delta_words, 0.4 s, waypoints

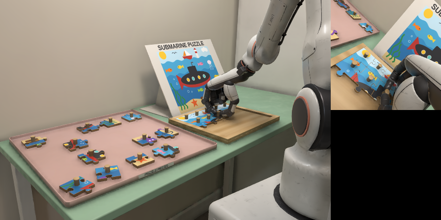R 195 357 1069, -1 100 5, -77 -4 64, 0, tips 24 50 154, 26 80 156, 10 64 89, -15 61 79, -31 59 72. Base. Camera 374, 0 30 95, 100 1 0

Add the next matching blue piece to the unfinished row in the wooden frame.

R right 1 up 2 near 1 cw 1i500500500m500500500r500500499l501499500
